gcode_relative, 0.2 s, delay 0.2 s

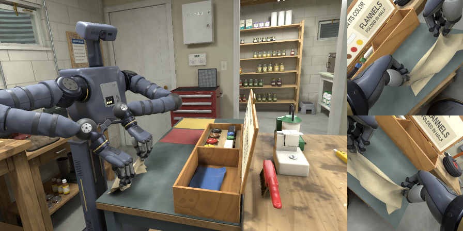R 387 -311 33, -3 -2 -100, 94 34 -3, 0, tips 15 48 121, 27 55 126, 4 57 125, -12 49 122, -27 51 109. L 353 -133 37, 0 0 -100, -99 14 0, 0, tips 16 -42 125, 21 -53 127, 2 -48 125, -13 -47 122, -28 -49 110. Base. Camera 854 -855 432, -41 88 -25, 91 41 -7

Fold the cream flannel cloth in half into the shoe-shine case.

T1 G91 G1 X3.2 Y0.0 Z-2.5 A0.3 B-0.6 C0.0 S0.0
T2 G91 G1 X-0.1 Y0.4 Z-1.0
